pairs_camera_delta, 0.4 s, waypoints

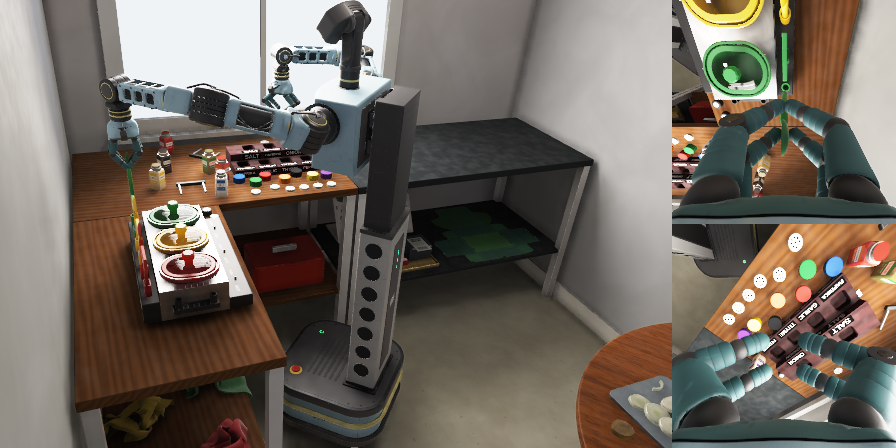R -207 -416 2193, -6 87 49, -92 -23 31, 24, tips 19 -20 109, 19 20 109, -19 20 109, -19 -20 109. L -608 -181 1699, -4 86 51, -94 14 -31, 0, tips 19 8 130, 19 -6 131, -19 -9 131, -19 13 131. Base. Camera 1013, 6 -87 -49

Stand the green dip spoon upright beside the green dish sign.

R: position x=+0 y=+0 z=+0 thumb thumb_x=+0 thumb_y=-1 thumb_z=+0 index index_x=+0 index_y=+1 index_z=+0 middle middle_x=+0 middle_y=+1 middle_z=+0 ring ring_x=+0 ring_y=+0 ring_z=+0 | L: position x=+0 y=+31 z=+12 rotation rx=-0.3 ry=-0.4 rz=+1.0 thumb thumb_x=+0 thumb_y=-1 thumb_z=+0 index index_x=+0 index_y=+3 index_z=-1 middle middle_x=+0 middle_y=+5 middle_z=-2 ring ring_x=+0 ring_y=-5 ring_z=-2 | base forward=+0 left=+0 turn_left=+0.0
